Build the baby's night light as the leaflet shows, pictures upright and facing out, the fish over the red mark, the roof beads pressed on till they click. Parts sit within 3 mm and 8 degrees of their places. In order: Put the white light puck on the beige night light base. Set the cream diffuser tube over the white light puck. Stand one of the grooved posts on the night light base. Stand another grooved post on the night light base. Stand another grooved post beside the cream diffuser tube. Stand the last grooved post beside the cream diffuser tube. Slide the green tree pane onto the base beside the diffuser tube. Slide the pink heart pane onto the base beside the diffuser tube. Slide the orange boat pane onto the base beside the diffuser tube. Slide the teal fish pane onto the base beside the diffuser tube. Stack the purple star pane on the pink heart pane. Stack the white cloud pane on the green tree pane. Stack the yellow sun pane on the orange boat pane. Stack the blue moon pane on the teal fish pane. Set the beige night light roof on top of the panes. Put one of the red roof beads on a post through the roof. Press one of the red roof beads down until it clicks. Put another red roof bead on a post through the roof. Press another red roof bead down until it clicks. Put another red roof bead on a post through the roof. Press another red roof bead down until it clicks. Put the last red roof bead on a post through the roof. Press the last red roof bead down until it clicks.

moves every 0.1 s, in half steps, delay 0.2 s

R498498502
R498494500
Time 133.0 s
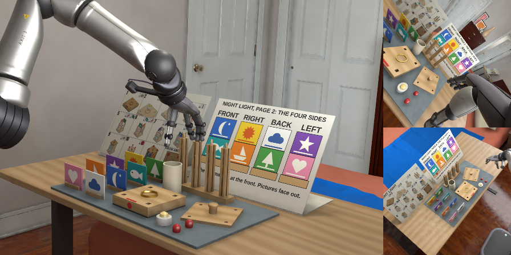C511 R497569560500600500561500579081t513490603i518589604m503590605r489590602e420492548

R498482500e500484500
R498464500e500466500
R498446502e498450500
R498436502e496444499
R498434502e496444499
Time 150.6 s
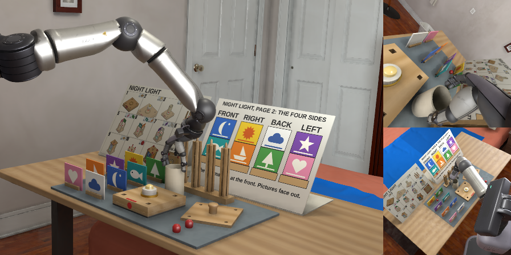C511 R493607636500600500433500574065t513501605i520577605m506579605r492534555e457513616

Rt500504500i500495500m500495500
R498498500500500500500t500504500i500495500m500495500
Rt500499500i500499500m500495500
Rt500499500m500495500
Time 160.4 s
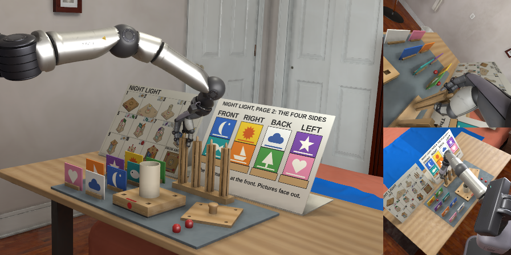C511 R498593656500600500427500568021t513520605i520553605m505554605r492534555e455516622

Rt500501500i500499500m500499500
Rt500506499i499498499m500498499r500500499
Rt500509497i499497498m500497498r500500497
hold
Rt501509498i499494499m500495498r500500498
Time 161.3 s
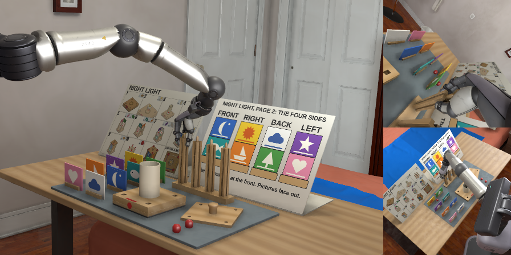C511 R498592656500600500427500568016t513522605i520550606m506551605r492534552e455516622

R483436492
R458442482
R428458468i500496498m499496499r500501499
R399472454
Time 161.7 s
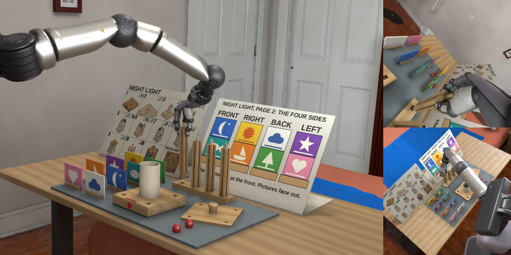C511 R497583655500600500427500568016t513522605i520550606m506550605r492534549e453510621

R381482439e439394490
R375488424e440400478
R382490407
R394492393
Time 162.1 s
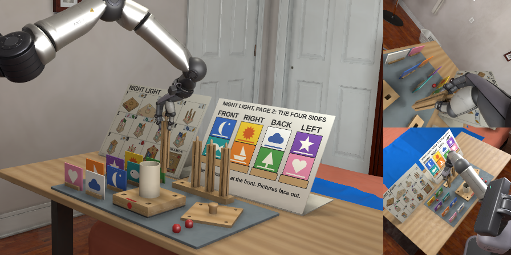C511 R482579648500600500427500568016t513522605i520550605m505551606r492535549e445493621

R409492381500498502500
R424492375e480452453
R440500381e494468455
R454512397e507484461
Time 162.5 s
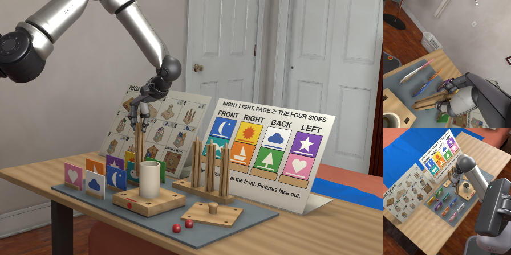C511 R465578630500600500427500568016t513522605i520550605m505551606r492535549e437479616

R468528425e520502474
R482538457e526516485
R492536483e525520493
hold
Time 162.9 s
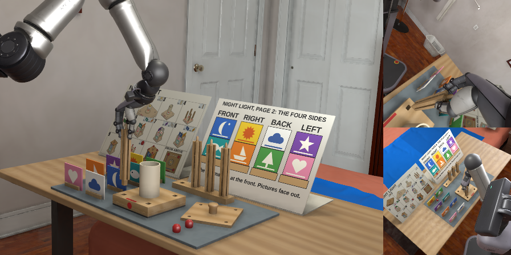C511 R458580614500600501427499568016t513522605i520550605m505551606r492535549e437475609

hold
hold
hold
hold
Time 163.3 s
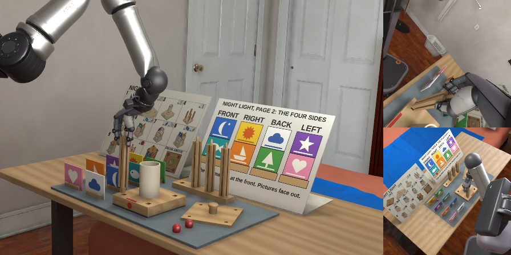C511 R458584613499600500426499568016t513522605i520550605m505551606r492535549e440477608

R498500500
R498500500500498498500
R498500500501498496500
R498502502503498494500
R496506501
R496510501
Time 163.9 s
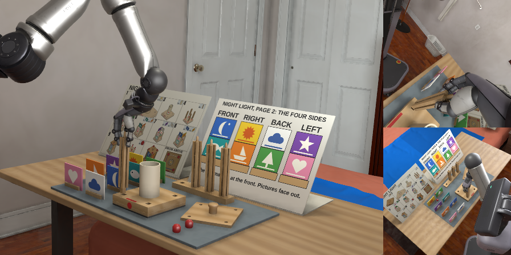C511 R458584613501600500426500567016t513522605i520550605m505551606r492535549e440477608

R498514500
R498514500
R498514500
R498514500
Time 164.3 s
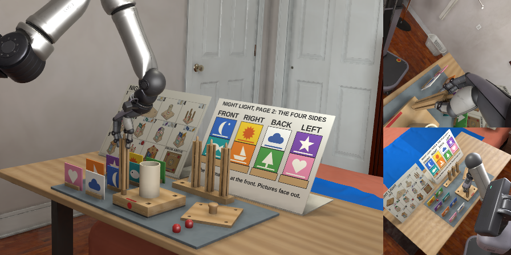C511 R458586613502600501426500567016t513522605i520550605m505551606r492535549e441478607

R498514500
R498514500
hold
hold
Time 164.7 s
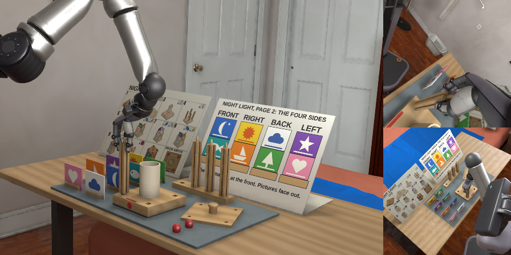C511 R458589613502600501426500567016t513522605i520550605m505551606r492535549e443480607

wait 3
R500500502
hold
hold
R498500502
